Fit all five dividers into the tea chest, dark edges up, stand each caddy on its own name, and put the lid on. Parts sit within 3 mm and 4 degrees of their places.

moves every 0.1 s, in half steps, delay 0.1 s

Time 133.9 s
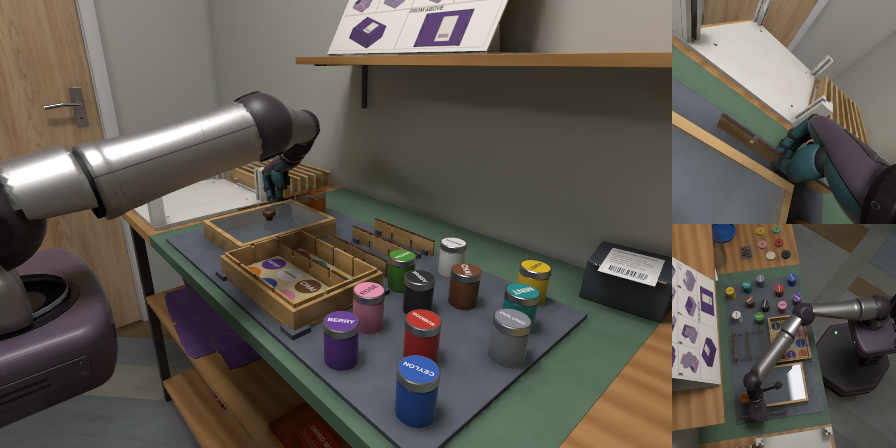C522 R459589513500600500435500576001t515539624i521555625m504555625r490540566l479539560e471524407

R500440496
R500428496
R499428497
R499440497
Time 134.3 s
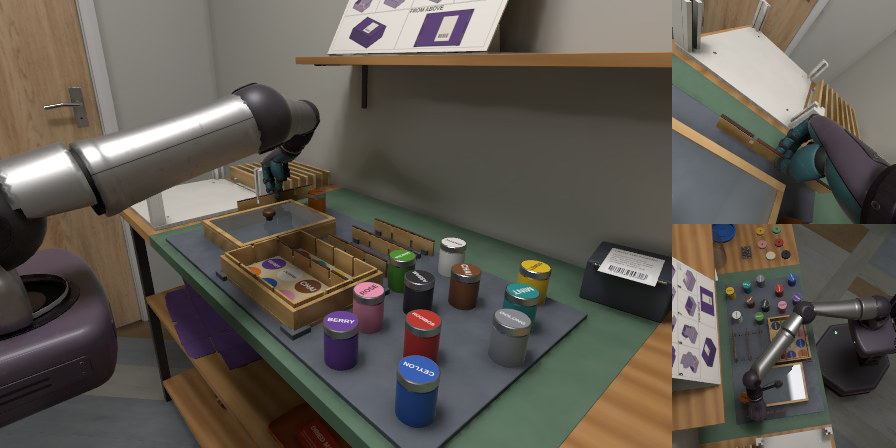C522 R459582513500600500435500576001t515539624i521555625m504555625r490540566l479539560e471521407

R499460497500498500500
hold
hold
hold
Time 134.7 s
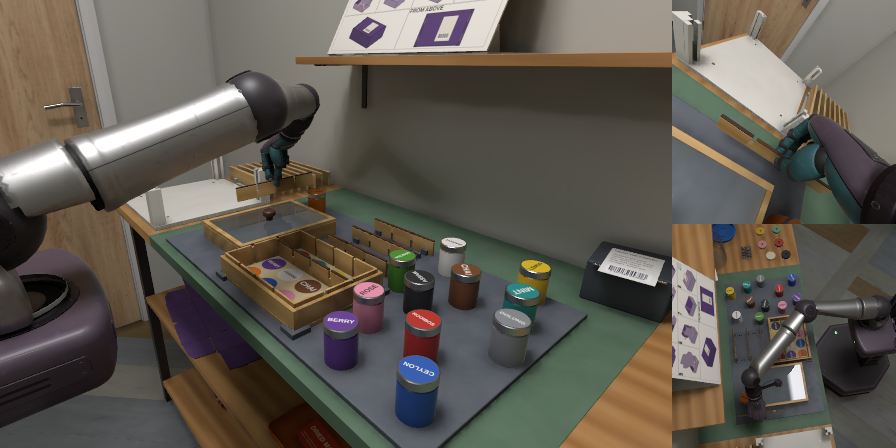C522 R459574513500600500434500575001t515539624i521555625m504555625r490540566l479539560e470517407

hold
R502482485501510498500
R506466468503520499500
R511458436503536499500
R516462406503548499500e537404382
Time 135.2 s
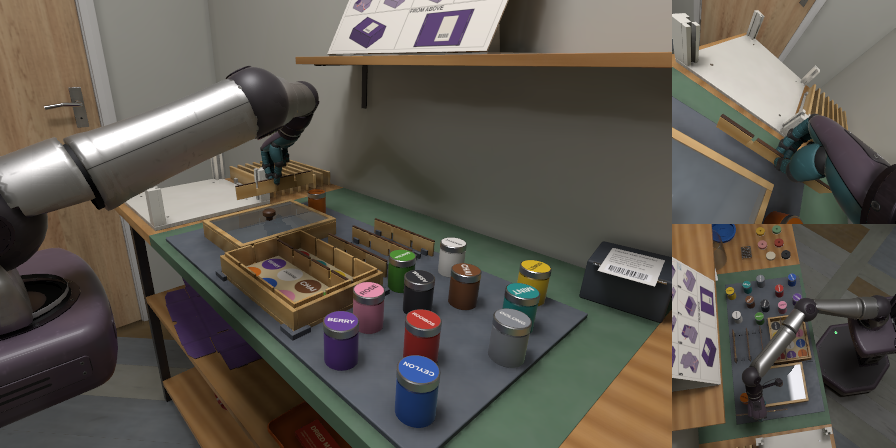C522 R459572512500600500437500578001t515539624i521555625m504555625r490540566l479539560e471514404

R519476382503560499500
R520488372503566499500
R520496369503570499500
R519500371502572501500
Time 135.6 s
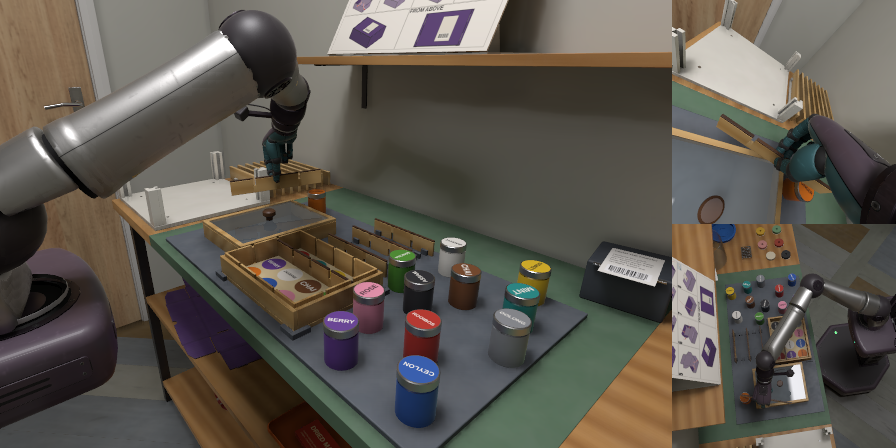C522 R462568496501600502463499593001t515539624i521555625m504555625r490540566l479539560e475497384

R518500375502572501500
R519502378502572501500
R520500381501572498500
R521500379501572498500
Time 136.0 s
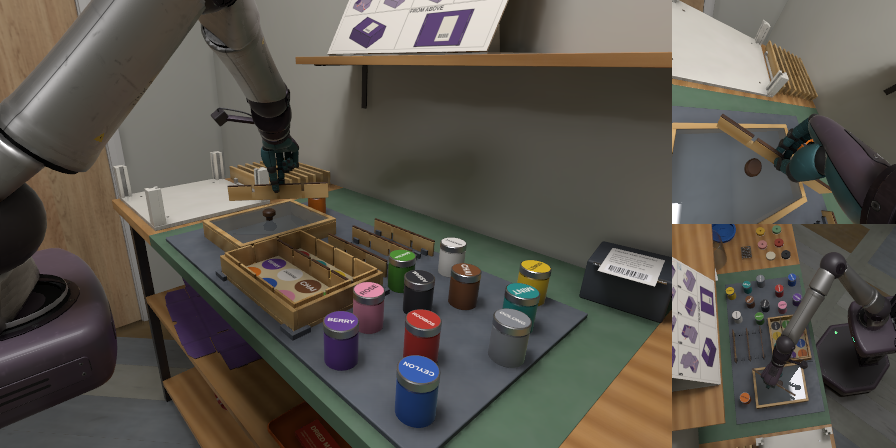C522 R465568476502600502501498600001t515539624i521555625m504555625r490540566l479539560e462475369

R519498378501572498500
R520496376503570499500
R522494373503570499500e344448493
R525494365504570498500e360462487
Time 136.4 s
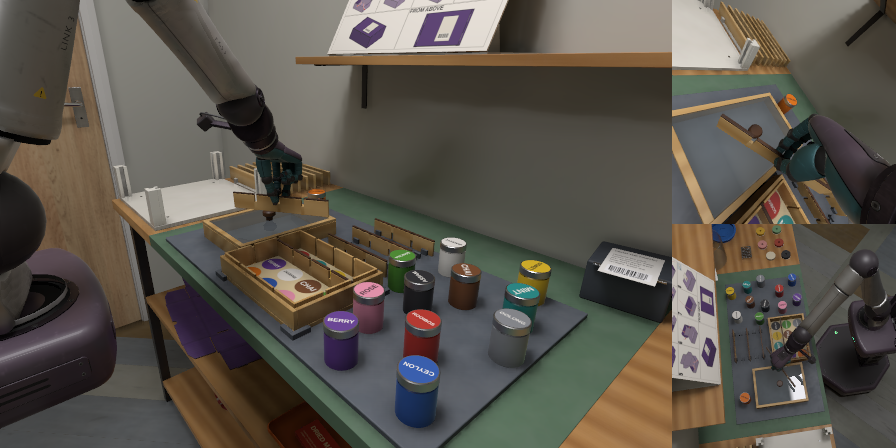C522 R469568457504600502540497592001t515539624i521555625m504555625r490540566l479539560e436459367

R526494351503564499500
R526496344503552499500
R524502362501534498500
R517510393
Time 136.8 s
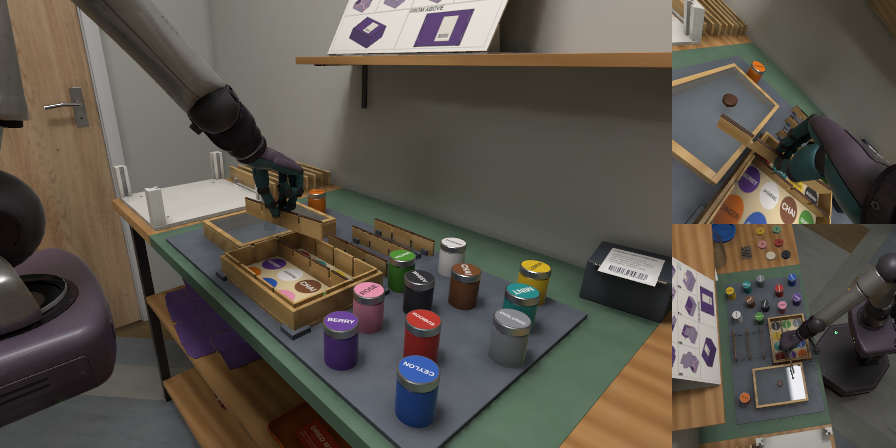C522 R473568435505600503569495572001t515539624i521555625m504555625r490540566l479539560e417454362

R513516421498508499500
R510518434e477500502
R509524444e476502528
R506532457e475506553
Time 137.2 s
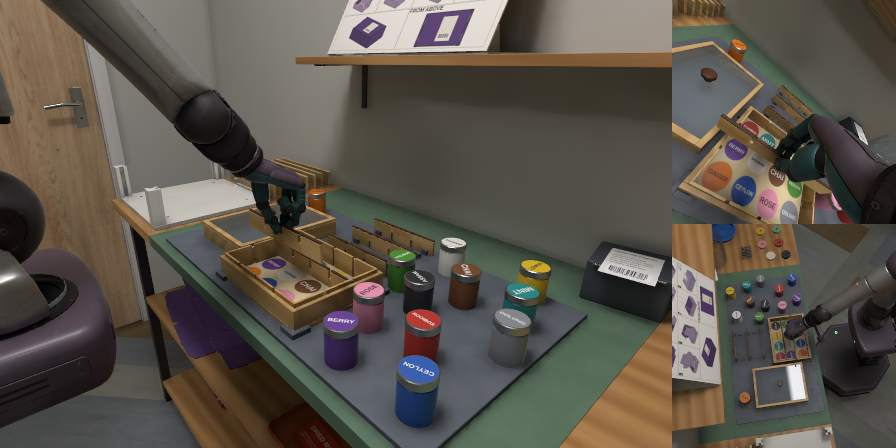C522 R475569420505600503575494566001t515539624i521555625m504555625r490540566l479539560e411453358

R506526471e481508554
R505516484e489506538
hold
hold
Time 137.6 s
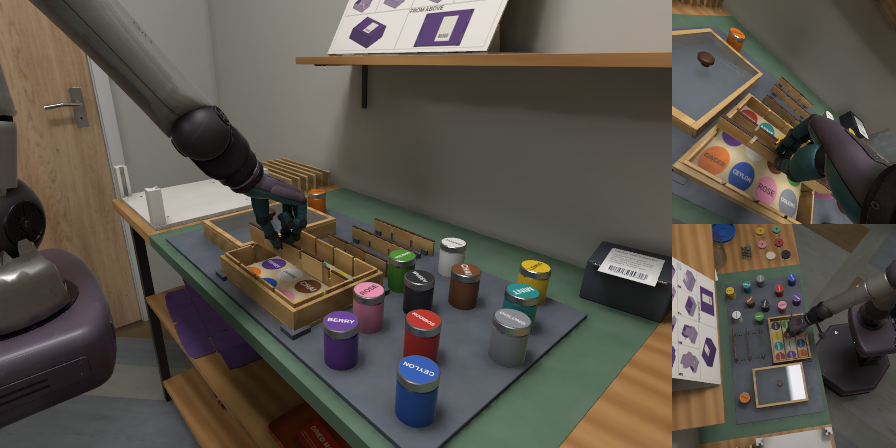C522 R476574414505600502575494566001t515539624i521555625m504555625r490540566l479539560e408454366

hold
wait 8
R499504497
R498510496499498502500
R501512498
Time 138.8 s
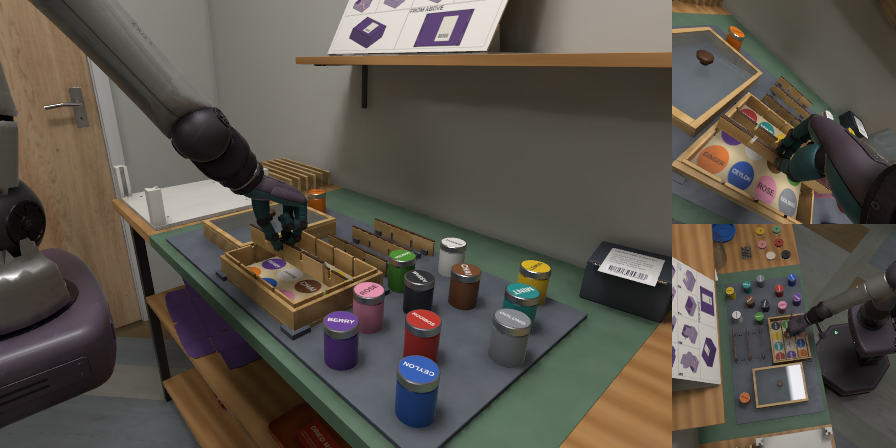C522 R476574414506600502575494566001t515539624i521555625m504555625r490540566l479539560e408454366

R504512500
R503508499
R498506496
R499506497
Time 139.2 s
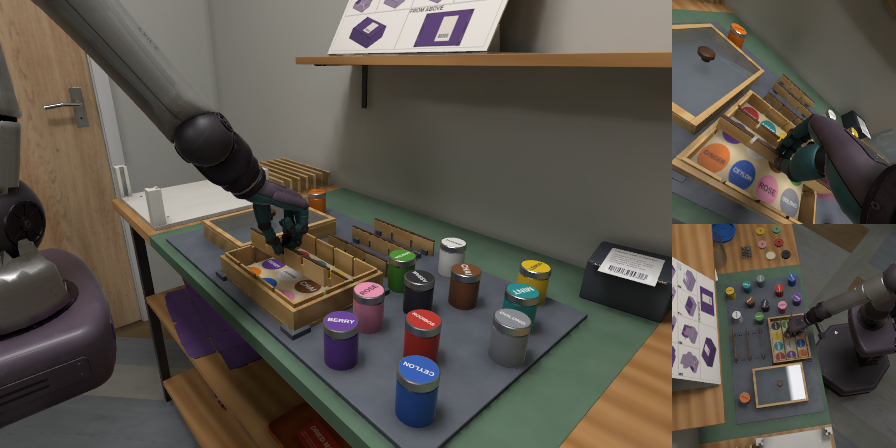C522 R476576414505600501574496567001t515539624i521555625m504555625r490540566l479539560e409455370

R501506498
R501506498
R498504496
R499504497
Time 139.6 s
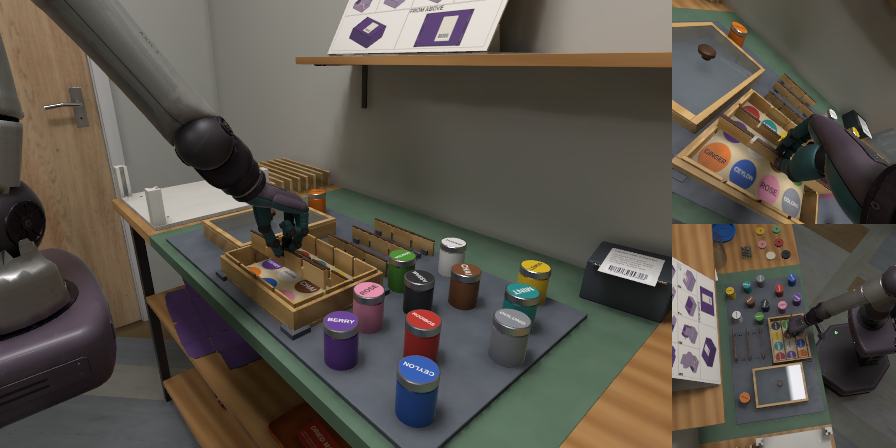C522 R476577414505600501574496567001t515539624i521555625m504555625r490540566l479539560e409455372

R501504498
R501504498
R498502496
R498502496
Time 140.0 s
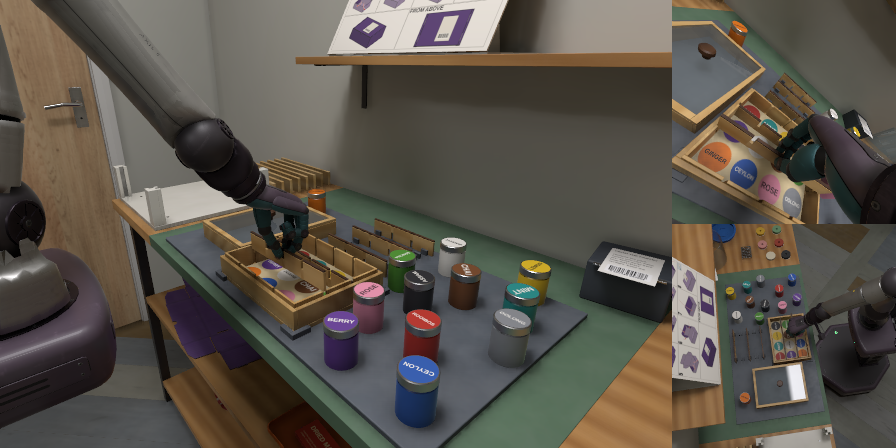C522 R476578414505600502574495567001t515539624i521555625m504555625r490540566l479539560e409456373

R499500497
hold
hold
hold
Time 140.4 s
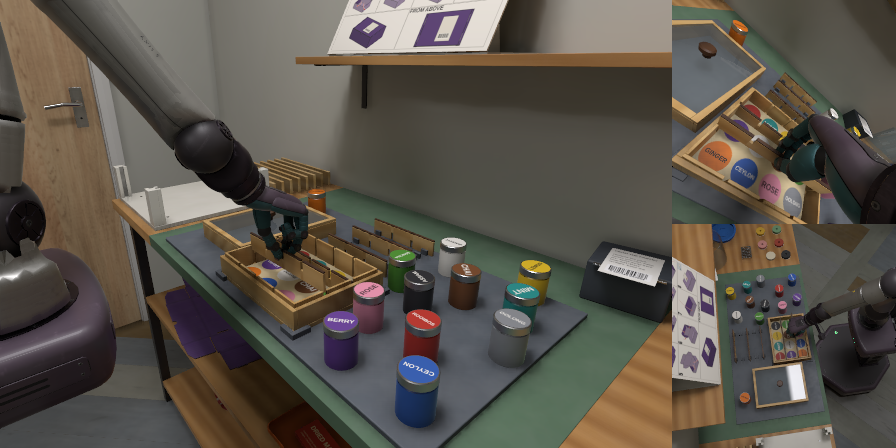C522 R476578414505600502574495567001t515539624i521555625m504555625r490540566l479539560e409456374

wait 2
R500500500502500501500
hold
R500500500504500500500
R501502498504500500500
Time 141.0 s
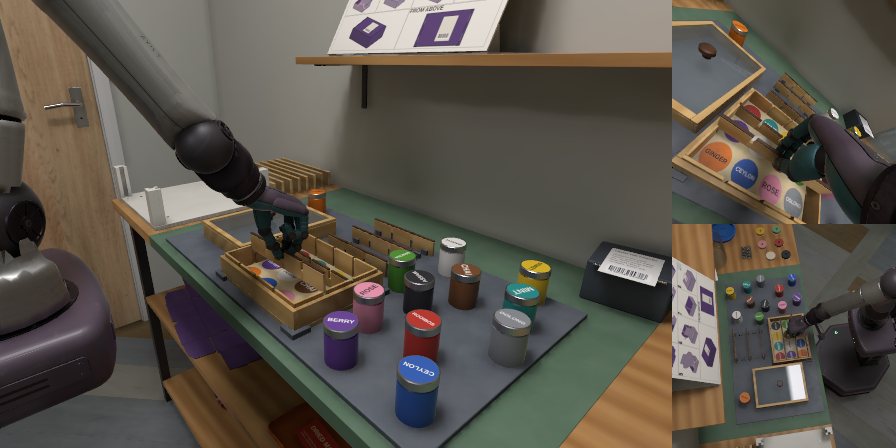C522 R476578414504600502574495567001t515539624i521555625m504555625r490540566l479539560e409456374

R499502497505500503500
R500504496
R499504497
R499504497
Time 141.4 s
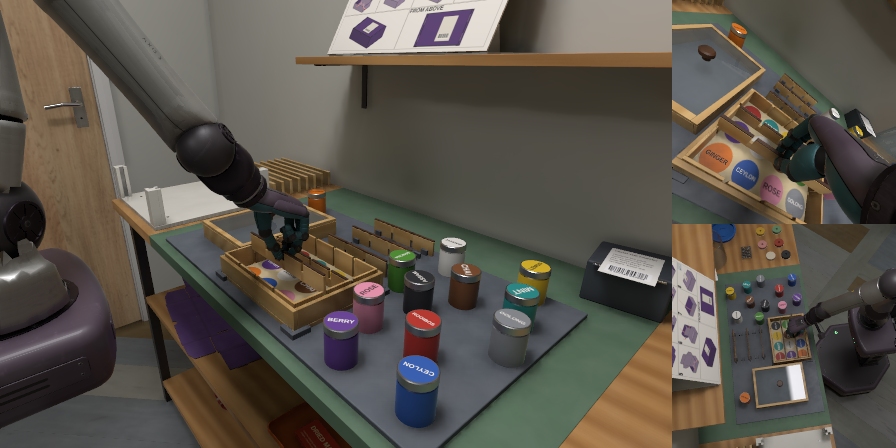C522 R476579414503600504575495566001t515539624i521555625m504555625r490540566l479539560e410456375

R499506497
R501510498
R501512498
R501514498
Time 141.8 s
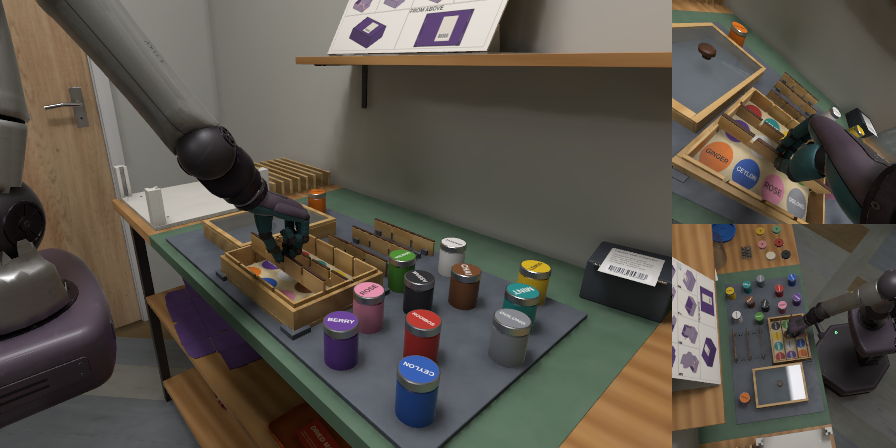C522 R476580414503600504575495566001t515539624i521555625m504555625r490540566l479539560e410457377

R498514499
R498516499
R498514499
R498516499
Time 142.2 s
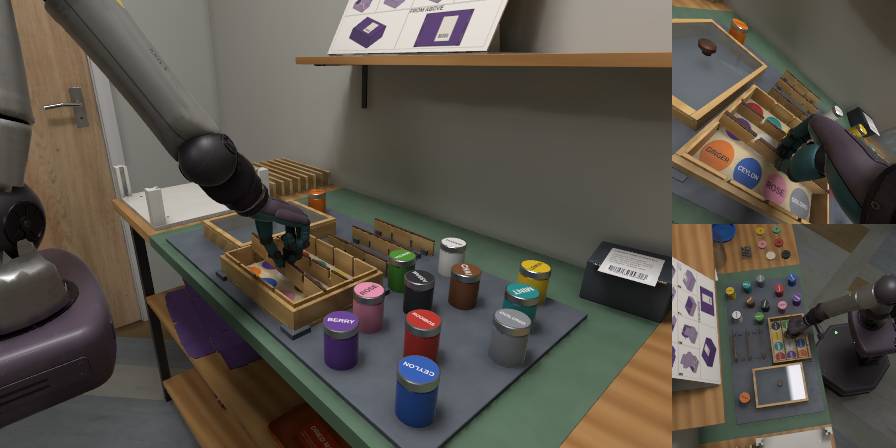C522 R477582414503600505575495566001t514539624i521555625m504554625r490540566l479539560e410458381

R499498497t500501500i500499500m499500501
hold
Rt500502499m498500500
Rt501504499i499496499m499498499
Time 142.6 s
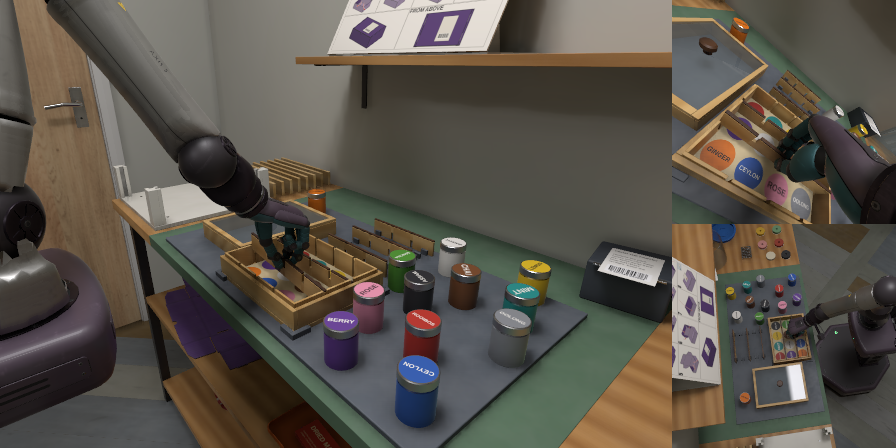C522 R476583414503600504574495567003t514538625i521556626m503556626r490540566l479539560e410459382

Rt501505498i499495498m500497498
Rt501506498i499494498m502496498
R499496497
R499486497
R499476497t500502500i501499500m500499500
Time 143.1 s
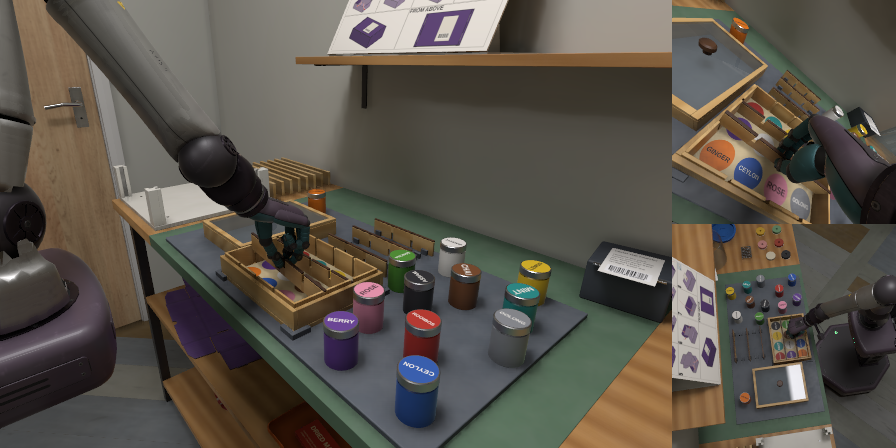C522 R476583414503600504574495567002t514538624i520555626m504555625r490540566l479539560e410458381

R499468497t500503500
R499464497t501505499i502499499m499500500
R498464499t501507498i501501499
R501466498t501508497m500498498
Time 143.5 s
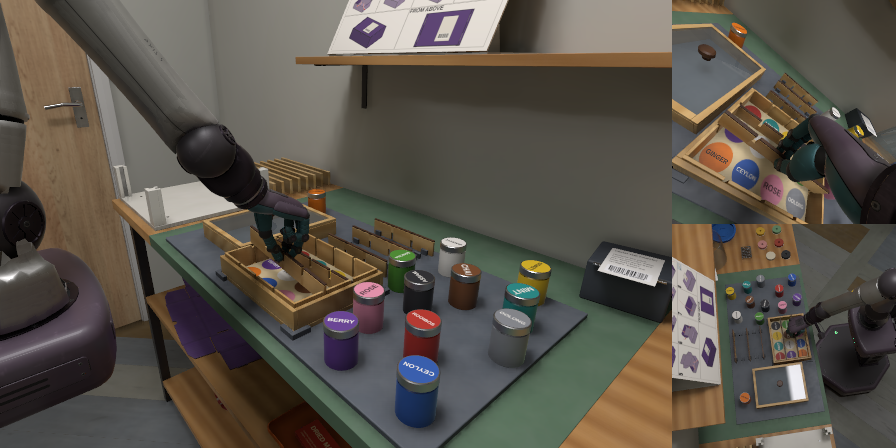C522 R476579414503600504575495566002t514538625i522555626m504555626r490540566l479539560e410456374

R501476498t501508497i499498498
R501486498
hold
hold
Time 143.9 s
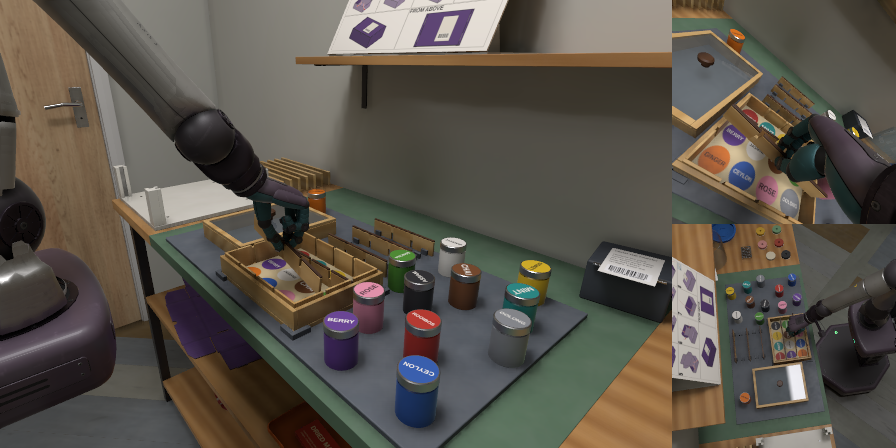C522 R476574414503600504575495566001t515540624i522557625m504556625r490540566l479539560e410454366

hold
R498500499496498495500
R497502501492496490500
R496504500486492484500
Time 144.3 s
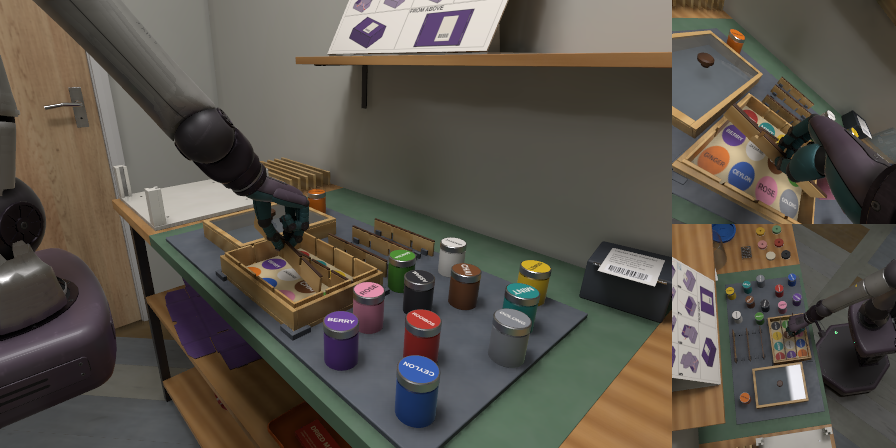C522 R476574414504600504574495567001t515540624i522557625m504556625r490540566l479539560e410454366

R494504501482490480500
R496502500482490480500
R496502500486490484500
R498500499492494490500t499498501i499492499m501498500
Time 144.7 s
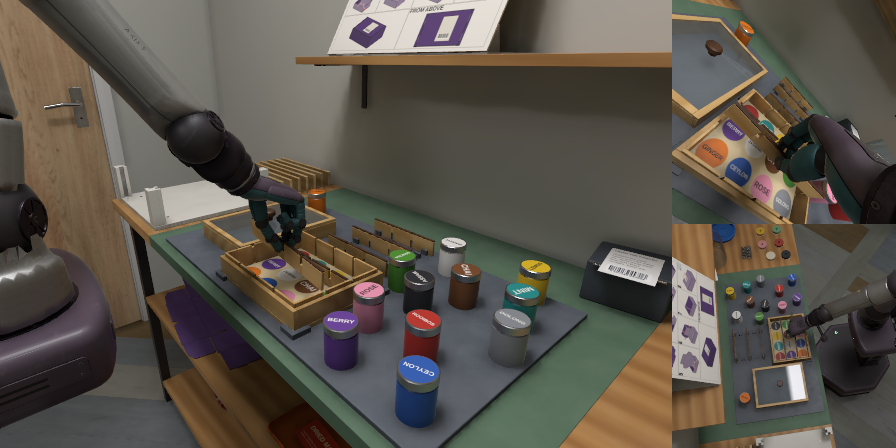C522 R476575414514599495570494571001t515540624i522558625m504556625r490540566l479539560e404455371

R499500497t498497501i498492499m501496500
Rt498497501i498492499m501495500
Rt499501500i499492498m501495499
Rt501506498i500496499
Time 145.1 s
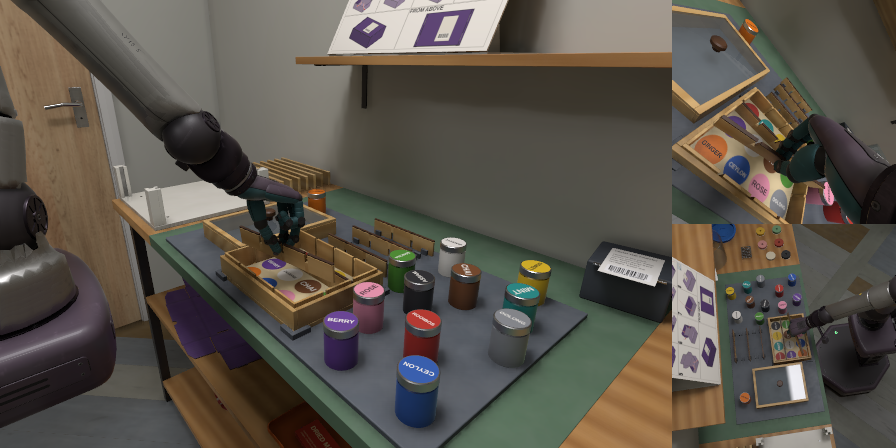C522 R476575414517598493568493573003t513535626i520552625m505553626r490540566l479539560e401456374

Rt502511497i501499500m499499498
hold
hold
Rt500504499i500503500m500501500
